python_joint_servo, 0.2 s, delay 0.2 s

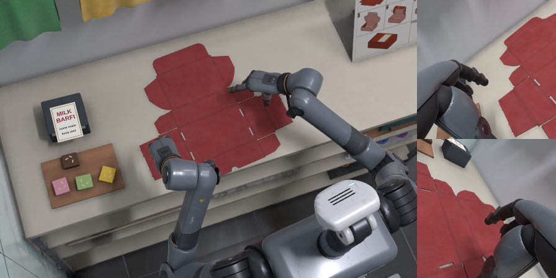R joints 17 31 -21 117 44 -67 -5, 575 -101 93, 16 16 -97, 69 68 23, 71, tips 17 -13 122, 29 105 124, 6 44 75, -13 40 67. L joints 12 20 -8 144 14 -115 25, 454 224 196, 0 0 -100, -100 0 0, 71, tips 17 13 122, 29 -105 124, 6 -44 75, -13 -40 67. Torso joints 670. Base. Camera -21 435 1779, 29 -20 -94, -42 -91 6
right.servo_j([0.303, 0.539, -0.359, 2.037, 0.771, -1.162, -0.087])
right.gripper.move(0.071)
right.move_thumb(0.017, -0.013, 0.122)
right.move_index(0.029, 0.105, 0.124)
right.move_middle(0.006, 0.044, 0.075)
right.move_ring(-0.013, 0.040, 0.067)
left.servo_j([0.216, 0.355, -0.135, 2.510, 0.250, -2.007, 0.441])
left.gripper.move(0.071)
left.move_thumb(0.017, 0.013, 0.122)
left.move_index(0.029, -0.105, 0.124)
left.move_middle(0.006, -0.044, 0.075)
left.move_ring(-0.013, -0.040, 0.067)
torso.move(0.670)
base.move(0.000, 0.000, 0.000)

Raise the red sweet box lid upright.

right.servo_j([0.389, 0.686, -0.338, 1.881, 1.135, -0.872, -0.316])
right.move_index(0.029, 0.105, 0.123)
left.servo_j([0.218, 0.355, -0.134, 2.510, 0.251, -2.010, 0.441])
left.move_index(0.029, -0.105, 0.123)
